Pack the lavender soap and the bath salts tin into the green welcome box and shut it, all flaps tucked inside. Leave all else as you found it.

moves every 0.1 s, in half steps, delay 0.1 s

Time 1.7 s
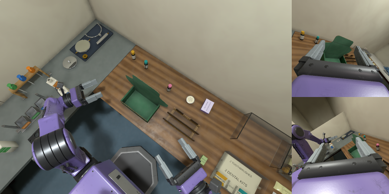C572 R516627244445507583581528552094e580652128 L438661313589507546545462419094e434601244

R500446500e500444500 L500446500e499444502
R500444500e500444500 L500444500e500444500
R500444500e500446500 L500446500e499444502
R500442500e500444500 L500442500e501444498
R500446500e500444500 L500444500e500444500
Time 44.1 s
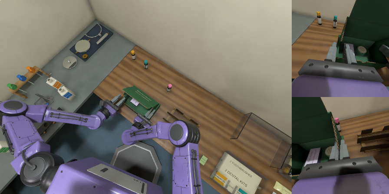C572 R505715296557534575579501439006e531635255 L455709316560536572577501436027e355639272

L469476570487542520532
L496470568489542521500
L517464561491544521500
L533458553495546519500
L541454549498546519500
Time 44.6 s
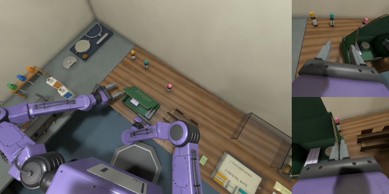C572 R505715296557534575579501439006e531635255 L452704328570549552558504418059e350633266

L543454543500544520500
L540454540500544523500
L540454533502542524500
L540454523502542524500
L544454508503544522500
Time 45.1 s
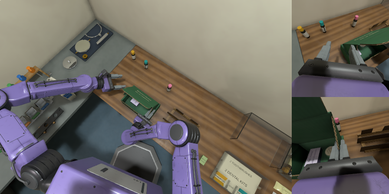C572 R505715296557534575579501439006e531635255 L462694336575561527526511404059e366612281

L546454495506544522500
L549454482507544520500
L553454470507544520500
L557454458508544519500
L560456448508546519500
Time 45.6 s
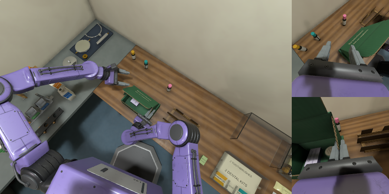C572 R505715296557534575579501439006e531635255 L471685333570571507494516402059e381598284

L567458435509546517500
L574464423509546514500
L578470418507542510500
L573478418507536508500
L546492430505526504500
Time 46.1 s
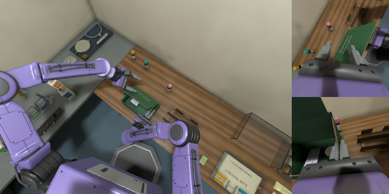C572 R505715296557534575579501439006e531635255 L484679321563577493465520408059e391590284

L514508443
L486524456
L474532462
L473542469
L476552472
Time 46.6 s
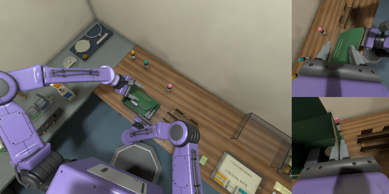C572 R505715295557533575579501439006e530635255 L486681310562578489458521412058e393588283

L485560481
R502498501 L493564490
L498560496
L503556500499500502488
L506550502
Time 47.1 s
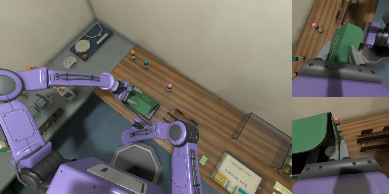C572 R505715296557532575579501439006e530635255 L484691307562577489458521412058e393593286

L510544507500500500483
L513536513
L513528515502500501474
L515522514502500501500
L511524509499500502492
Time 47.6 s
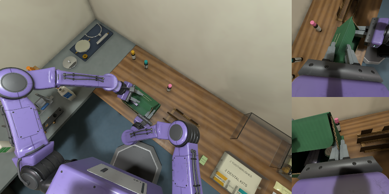C572 R505715295558533575579501439006e531635255 L486697309562578489457522412033e396598290

hold
L503516502
L502512501
hold
hold
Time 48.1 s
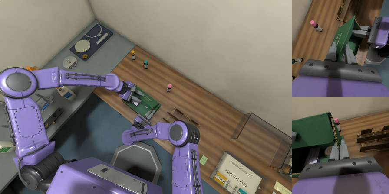C572 R505715295558533575579501439006e531635255 L488699310562577489457521412027e397599291

R499498502500500500520
hold
hold
hold
R500500497
R491496488
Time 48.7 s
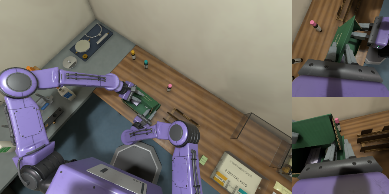C572 R505714295558533575579501439026e531635255 L487699310562577489457521412027e397600291

R478488473
R464480455
R455474440 L500510500
R457470432496498502500 L496520499499500502500e498516506
R464470429491498506500 L491532496498504503504
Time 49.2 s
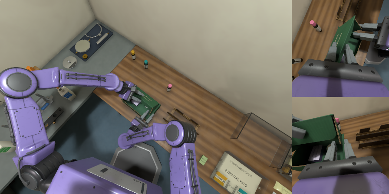C572 R499711288557533575579501439026e524631256 L487699310562577488457521412027e397600291

R481472435487496507500 L484542488
R497478448484494511500 L479544481498502503504
R507486465487494507500 L477548475
L475548471499498502504
L478550473
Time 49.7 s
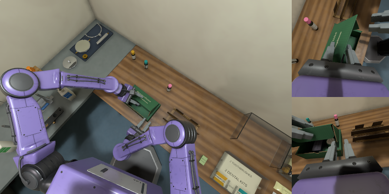C572 R497707277553542574581500441026e527627256 L485704307561578487455521413037e395603292

L478548476
L483544482
L487538485496498502504
L490530490493498502500
L494518495
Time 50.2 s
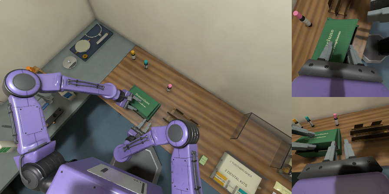C572 R497706276552543573581500442026e528627256 L481713303562578488455522414050e393608293

hold
hold
hold
hold
hold
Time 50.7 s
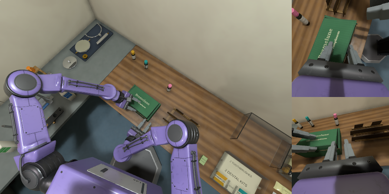C572 R497706276552543573581500442026e528627256 L480714302562578487455521413048e393609294

L500500500500500500500
hold
hold
hold
L500500500500500500500
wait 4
L500500500500500500540
hold
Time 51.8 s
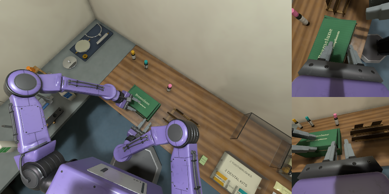C572 R497706276552543573581500442026e528627256 L480714302562578487455521413048e392609294

hold
hold
L500506500499498502500
L501514498498494503500
L501524498496492502500
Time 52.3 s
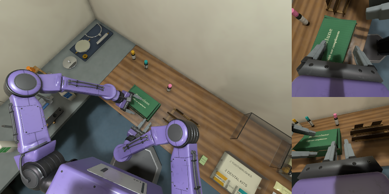C572 R497706276552543573581500442026e528627256 L480714302562578487455521413088e392609294

L500526497
L498526496
L497526498500498500500
L497524498
L498522499
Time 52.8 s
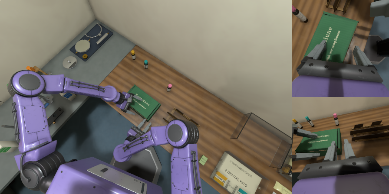C572 R497706276552543573581500442026e528627256 L480718302562578488458520412088e393612295

L498516499
L498512499
hold
hold
R514492495494494505500 L497484500
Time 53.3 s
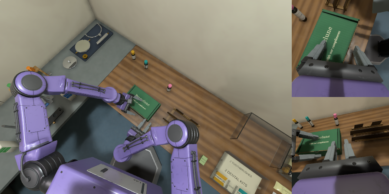C572 R497706276552543573581500442026e528627256 L480720302562577489458521412088e393614295

R524482488486488509500 L496458502496498502500
R537472481479482514500 L491434508493488502500
R542466474476480515500 L485424513489476501500
R541466473478480516500 L478434519487466500500
R533470477480482513500 L475450523484462498500
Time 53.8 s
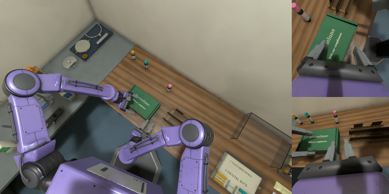C572 R502702273542555572586499450026e547622252 L479711303562578490465517408088e390605291

R520480487 L471464528484460498500
L470470530482458497500
L470472530482458497500
L469472527482458497500
R501500498500500500500 L471474525482460497500
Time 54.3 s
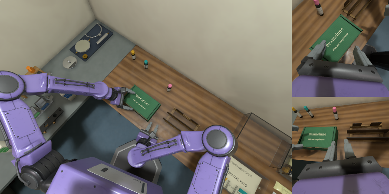C572 R506699271535562571590500456026e556620249 L473704308565576500492506401088e384600287

R501500498 L475476523485464496500
L481484518490474497500
hold
hold
hold
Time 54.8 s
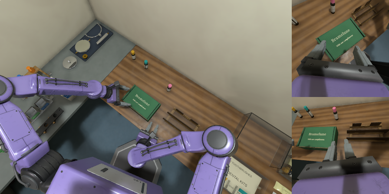C572 R506699271535562571590500456026e556620249 L469700312566575507512498401088e380598284

hold
hold
hold
hold
hold
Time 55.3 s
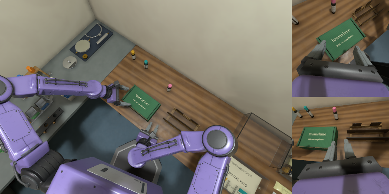C572 R506699271535562571590500456026e556620249 L469700312566575507512498401088e380598284

hold
hold
hold
hold
hold
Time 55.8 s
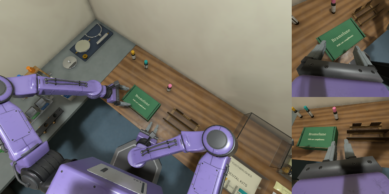C572 R506699271535562571590500456026e556620249 L469700312566575507512498401088e380598284

done
